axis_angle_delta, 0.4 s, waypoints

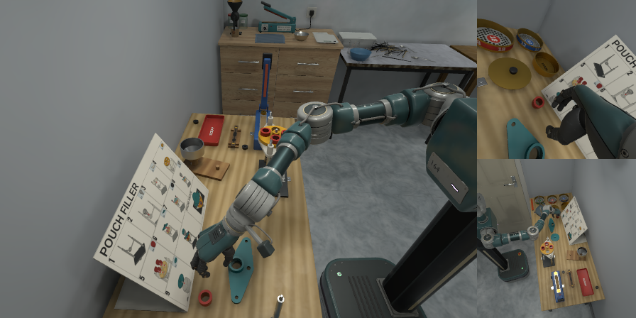R 685 139 96, 0 -1 -100, 94 35 0, 38, tips 15 20 124, 24 73 125, 6 74 125, -10 40 66, -21 39 60. Base. Camera 639 461 734, -3 -76 -65, -100 3 0

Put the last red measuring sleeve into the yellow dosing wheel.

position: 2.6 4.9 -2.8; rotation: 0.12 -0.08 0.99 2.6; gripper: 3.8; thumb: 0.0 0.0 0.0; index: 0.0 0.0 0.0; ring: 0.0 0.0 -0.1; little: 0.0 0.0 0.0
base: 0.0 0.0 0.0
